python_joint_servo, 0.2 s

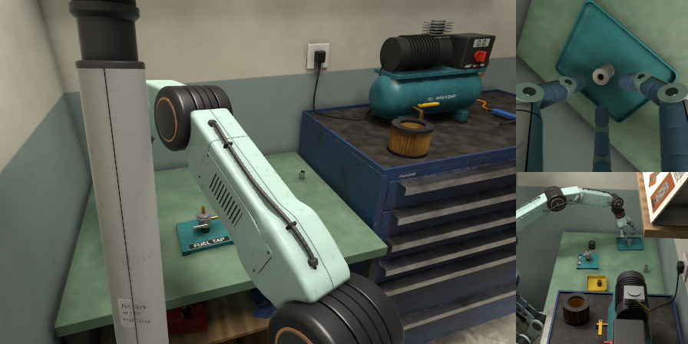R joints -47 48 53 -11 51 -162, 497 541 74, 26 25 -93, -79 -50 -35, 42, tips 0 -29 146, 25 15 146, -25 14 146. Torso joints 155. Base. Camera -293 58 557, 87 10 -48, 11 -99 -1
arm.servo_j([-0.827, 0.831, 0.927, -0.192, 0.884, -2.830])
arm.gripper.move(0.042)
arm.move_thumb(0.000, -0.029, 0.146)
arm.move_index(0.025, 0.015, 0.146)
arm.move_middle(-0.025, 0.014, 0.146)
torso.move(0.155)
base.move(0.000, 0.000, 0.000)

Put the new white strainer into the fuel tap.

arm.servo_j([-0.826, 0.830, 0.933, -0.192, 0.876, -2.829])
arm.move_index(0.026, 0.015, 0.146)
arm.move_middle(-0.025, 0.015, 0.146)
